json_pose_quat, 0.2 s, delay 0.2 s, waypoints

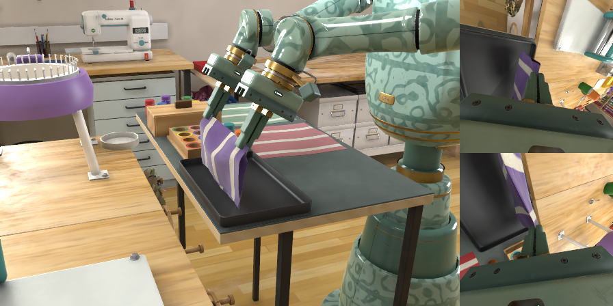R 624 8 144, 50 0 -87, 87 0 50, 2. L 627 208 145, 50 1 -87, 87 0 50, 2. Base. Camera 936 944 427, -33 -87 -35, -93 35 1
{"right": {"position": [0.624, 0.008, 0.144], "rotation": [0.183, 0.681, 0.685, 0.183], "gripper": 0.002}, "left": {"position": [0.627, 0.208, 0.145], "rotation": [0.179, 0.684, 0.683, 0.184], "gripper": 0.002}, "base": [0.000, 0.000, 0.000]}

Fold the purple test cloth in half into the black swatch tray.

{"right": {"position": [0.646, 0.008, 0.152], "rotation": [0.201, 0.676, 0.679, 0.203], "gripper": 0.000}, "left": {"position": [0.648, 0.208, 0.152], "rotation": [0.196, 0.679, 0.677, 0.204], "gripper": 0.000}}
